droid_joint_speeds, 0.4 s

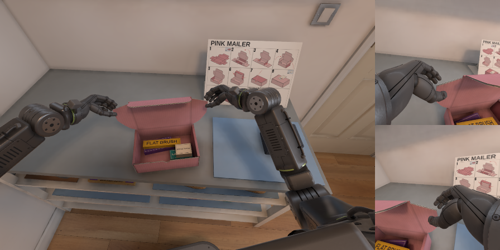R joints 17 26 -4 110 47 -64 45, 568 -179 197, 21 73 -65, 97 -23 5, 27, tips 13 19 104, 17 59 105, 4 59 105, -11 60 102, -23 62 92. L joints 49 54 -57 101 66 -32 60, 590 152 198, 10 -74 -67, -99 -8 -6, 28, tips 13 -19 105, 18 -59 105, 4 -59 105, -11 -60 102, -23 -62 92. Torso joints 757. Base. Head -11 50. Camera 129 -15 623, 62 -13 -77, -20 -98 0

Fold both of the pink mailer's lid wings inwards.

[-0.03, -0.09, -0.09, -0.03, -0.13, 0.08, 0.01, 0.66, 0.000, 0.000, 0.000, 0.000, 0.000, 0.000, 0.000, 0.000, 0.000, 0.000, 0.000, 0.000, 0.000, 0.000, 0.000, -0.06, -0.10, -0.01, -0.02, -0.18, 0.02, 0.10, 0.66, 0.000, 0.000, 0.000, 0.000, 0.000, 0.000, 0.000, 0.000, 0.000, 0.000, 0.000, 0.000, 0.000, 0.000, 0.000, 0.000, 0.000, 0.000, 0.000, 0.00, 0.00]
